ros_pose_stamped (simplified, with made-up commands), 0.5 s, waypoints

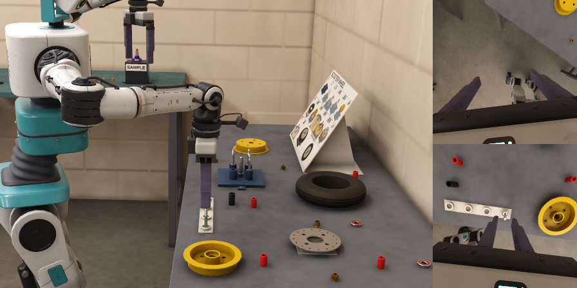R 351 -480 932, 0 0 -100, -36 -93 0, 34. L 387 335 1153, 0 0 -100, 32 -95 0, 128. Base. Camera -102 -1702 1486, 35 89 -30, 93 -36 2
right_pose: {position: {x: 0.3508, y: -0.4802, z: 0.9324}, orientation: {x: -0.983, y: 0.183, z: -0.002, w: 0.001}}
right_gripper: {position: 0.0344}
left_pose: {position: {x: 0.3873, y: 0.3346, z: 1.1531}, orientation: {x: 0.986, y: 0.164, z: 0.000, w: 0.001}}
left_gripper: {position: 0.1280}
base: {forward: 0.0000, left: 0.0000, turn_left: 0.000}

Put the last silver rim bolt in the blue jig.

right_pose: {position: {x: 0.3517, y: -0.4810, z: 0.8983}, orientation: {x: -0.983, y: 0.183, z: -0.001, w: 0.001}}
left_pose: {position: {x: 0.3876, y: 0.3347, z: 1.1529}, orientation: {x: 0.986, y: 0.164, z: 0.000, w: 0.001}}
base: {forward: -0.0002, left: 0.0000, turn_left: 0.000}
